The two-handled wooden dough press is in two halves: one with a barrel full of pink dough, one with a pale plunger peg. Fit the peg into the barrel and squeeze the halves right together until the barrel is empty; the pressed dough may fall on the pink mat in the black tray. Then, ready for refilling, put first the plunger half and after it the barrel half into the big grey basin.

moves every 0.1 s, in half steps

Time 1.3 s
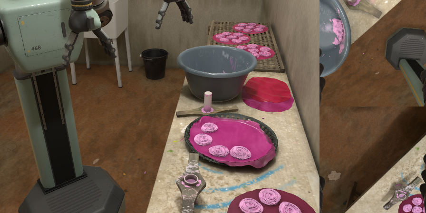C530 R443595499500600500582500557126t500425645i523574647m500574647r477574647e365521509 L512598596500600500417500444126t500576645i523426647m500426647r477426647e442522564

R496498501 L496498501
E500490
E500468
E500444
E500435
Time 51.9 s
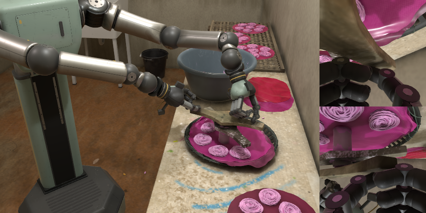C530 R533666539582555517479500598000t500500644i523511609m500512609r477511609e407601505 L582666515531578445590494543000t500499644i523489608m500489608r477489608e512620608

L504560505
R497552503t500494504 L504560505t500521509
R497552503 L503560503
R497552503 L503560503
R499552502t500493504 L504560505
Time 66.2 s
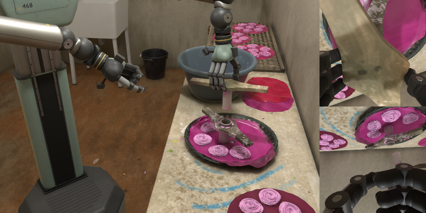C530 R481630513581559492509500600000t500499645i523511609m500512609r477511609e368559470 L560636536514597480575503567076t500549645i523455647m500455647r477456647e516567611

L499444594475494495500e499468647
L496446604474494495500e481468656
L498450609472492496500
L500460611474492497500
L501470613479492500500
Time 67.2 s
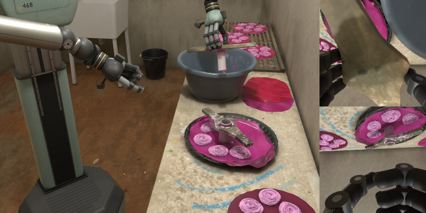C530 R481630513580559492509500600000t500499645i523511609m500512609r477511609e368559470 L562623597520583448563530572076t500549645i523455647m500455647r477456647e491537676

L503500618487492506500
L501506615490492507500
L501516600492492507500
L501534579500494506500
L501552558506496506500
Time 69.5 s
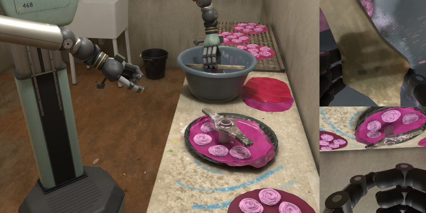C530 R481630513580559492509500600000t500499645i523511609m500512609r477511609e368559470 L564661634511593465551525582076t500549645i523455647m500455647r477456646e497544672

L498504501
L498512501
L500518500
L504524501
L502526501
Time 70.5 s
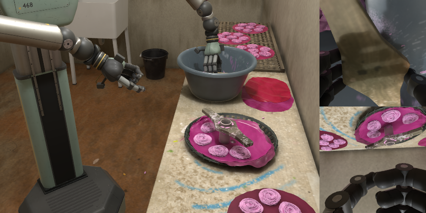C530 R481630513580559492509500600000t500499645i523511609m500512609r477511609e368559470 L565672634511593465551525582076t500549645i523455647m500455647r477456646e501550667

hold
L496498501
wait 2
L498500501t500489500i500506500m500507500r500506500
Lt500499500i500500501m500500501r500500501
Lt500501500i500499500m500499500r500499500
hold
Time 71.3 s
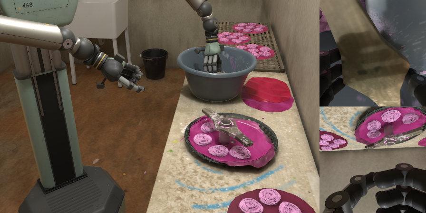C530 R481630513581559492509500600000t500499645i523511609m500512609r477511609e368559470 L565672634511593465551525582079t500551645i523454647m500454647r477455647e501550667

Lt500501500i500499500m500499500r500499500
Lt500501500m500499500r500499500
Lt500505500i500495500m500495500r500495500
Lt500508500i500492500m500492500r500491500
Lt500510500i500489500m500489500r500488500
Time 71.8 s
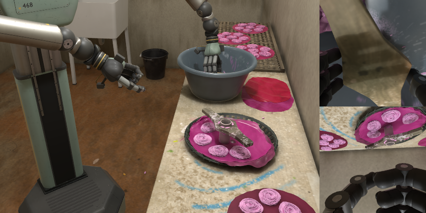C530 R481630513580559492509500600000t500499645i523511609m500512609r477511609e368559470 L565672634511593465551525582087t500555645i523450647m500450647r477451647e501550667

Lt500509500i500489500m500489500r500488500
Lt500507500
Lt500504500
Lt500501500
hold
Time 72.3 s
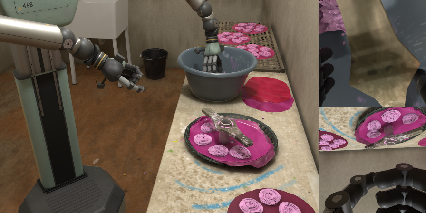C530 R481630513580559492509500600000t500499645i523511609m500512609r477511609e368559470 L565672634511593465551525582106t500564645i523440647m500439647r477439647e501550667

hold
hold
hold
hold
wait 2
L496494499
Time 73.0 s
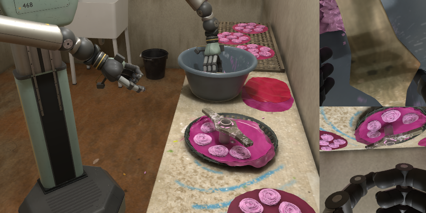C530 R481630513580559492509500600000t500499645i523511609m500512609r477511609e368559470 L565672634511593465551525582106t500564645i523440647m500439647r477439647e501550667

L496492499
L498482501
L498466501
L496448495499502498500
L495434491497502497500e478476525
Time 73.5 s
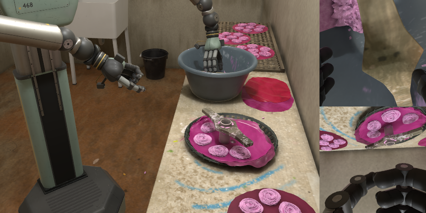C530 R481630513580559492509500600000t500499645i523511609m500512609r477511609e368559470 L565664633512593465552525582106t500564645i523440647m500439647r477439647e499546670

L496418478494500495500t500499500
L495410462489500493500
L494420445491502492500
L494434425496504493500
L492458406501504496500
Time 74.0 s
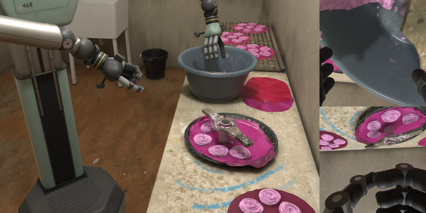C530 R481630513581559492510500600000t500499645i523511609m500512609r477511609e368559470 L564644618517590459555526580106t500563645i523440647m500439647r477439647e492539676

L492480390508502498500
L491496380515502500500
L490502378519502501500
L491504375518502499500
L492502377518502499500
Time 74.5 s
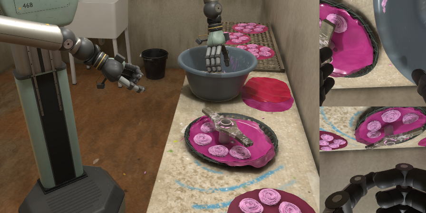C530 R482630513580559492509500600000t500499645i523511609m500512609r477511609e368559470 L563644585517595472556514582106t500563645i523440647m500439647r477439647e504550662

L490504378519504501500
L489508382517504501500
L491514388515502500500e534544379
L490522399512500498500
L492530411508500498500
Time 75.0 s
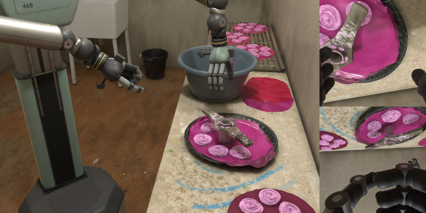C530 R481630513580559492510500600000t500499645i523511609m500512609r477511609e368559470 L561649555516598485558503582106t500563645i523440647m500439647r477439647e515565631

L491540421504502499500
L492544425501502498500
L492544427501500498500
L493542429501500498500
L493538435501500498500
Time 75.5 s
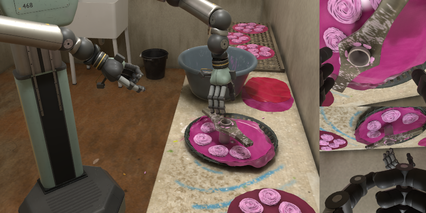C530 R481630513580559492510500600000t500499645i523511609m500512609r477511609e368559470 L560660536516598487559501581106t500563645i523440647m500439647r477439647e514573608

L494528452
L495518468502502499500
L495508485
L496500495499500498500
hold
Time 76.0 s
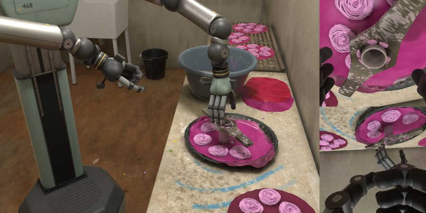C530 R481630513580559492509500600000t500499645i523511609m500512609r477511609e368559470 L559665527517598488559500581106t500563645i523440647m500439647r477439647e512575598

L497498503
hold
hold
L498502501t500498500i500501500m500501500r500501500
L498510501i500499500m500499500r500499500
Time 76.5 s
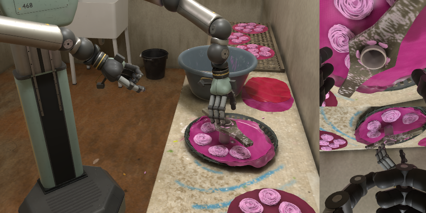C530 R481630513581559492509500600000t500499645i523511609m500512609r477511609e368559470 L560666528517598488559500581105t500562645i523440647m500439647r477439647e512575598

L498522501t500493501i500502500m500502500r500503500
L500530500t500499500i500500499m500501500r500501500
L500534500t500499501i500500499m500501500r500501500
L498530501t500492501i500504501m500504501r500504501
L496526501t500501500i500502500m500501500r500501500
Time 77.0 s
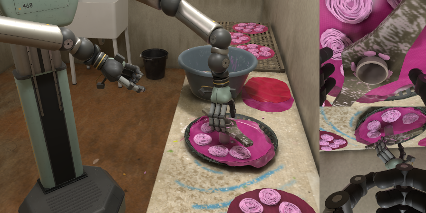C530 R481630513580559492509500600000t500499645i523511609m500512609r477511609e368559470 L560675528517598488559499581098t500557646i523442647m500441647r477441647e510579595

L496520501t500499500i500503501r500501500
L496514501t500493500i500505500m500504500r500504500
L498508501t500502499i500499499m500498499r500499499
L496502501i500498499m500500499r500500499
hold
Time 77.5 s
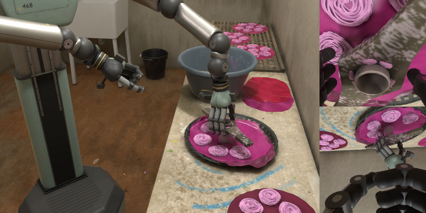C530 R481630513580559492509500600000t500499645i523511609m500512609r477511609e368559470 L560678527517598488559499581097t500557645i523443646m500442646r477443646e509581593

Lr500499500
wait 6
Lt500496500i500505500m500505500r500504500
Lt500494500i500506500m500506500r500505500
Lt500495500i500506500m500506500r500505500
Li500506500m500506500r500505500
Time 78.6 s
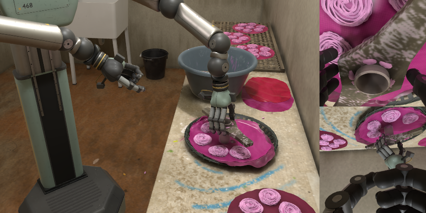C530 R481630513581559492509500600000t500499645i523511609m500512609r477511609e368559470 L560678528517598488559499581089t500555645i523447646m500448646r477446646e509581594

Li500506500m500506500r500505500
Lt500498500i500506500m500506500r500505500
Lt500497500i500506500m500506500r500505500
Lt500496500i500506500m500506500r500505500
Lt500496500i500506500m500506500r500505500
Lt500500501i500501500m500501500r500505500
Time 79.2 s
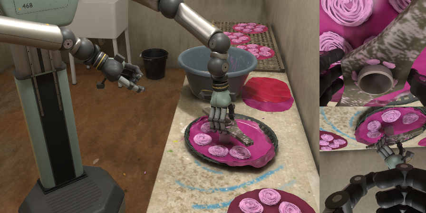C530 R481630513580559492509500600000t500499645i523511609m500512609r477511609e368559470 L560678527517598488559500581079t500553645i523455646m500455646r477453646e509581594

Lt500495500i500502500m500502500r500502500
Lt500486500i500506500m500506500r500506500
Lt500476499i500511500m500511500r500509500
Lt500475498i500513500m500513500r500512500
Lt500475497i500515499m500515499r500514499
hold
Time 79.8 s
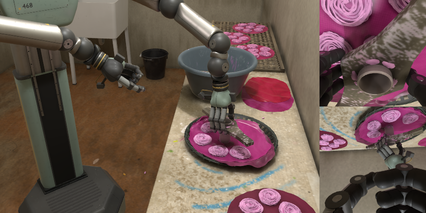C530 R481630513581559492509500600000t500499645i523511609m500512609r477511609e368559470 L560678528517598488559499581076t500550645i523456646m500456647r477454647e509581594

hold
Lt500475498
Le493514496
L496496501e489526497
Le487526498
Le486526496
